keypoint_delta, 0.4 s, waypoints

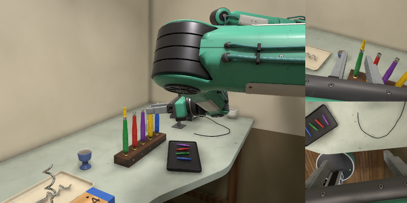R 285 93 1046, 0 100 0, 44 0 90, 110. L 1 209 751, -93 19 32, 33 1 94, 36. Camera 1239, 0 24 97, 100 -1 0

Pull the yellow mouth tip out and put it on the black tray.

R500500500501500500501500500 L455552536496451505493453496
